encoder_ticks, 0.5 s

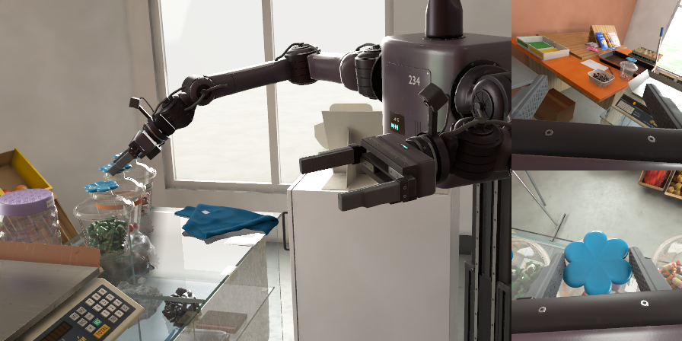R joints 84 83 -92 86 -32 -17 -77, 625 -579 175, 75 -26 -61, -32 -95 1, 73. L joints -1 35 52 126 -61 -21 -107, 514 447 376, 100 -2 -7, -2 -99 13, 110. Torso joints 843. Base. Camera 883 1260 638, -31 -91 -26, -94 34 -6
3009,2995,1005,3027,1680,1852,1173,73,2041,2441,2637,3481,1350,1804,830,110,843,0,0,2048

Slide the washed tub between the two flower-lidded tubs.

3008,2994,1005,3024,1681,1853,1173,96,2041,2441,2636,3480,1350,1804,830,110,843,0,0,2048
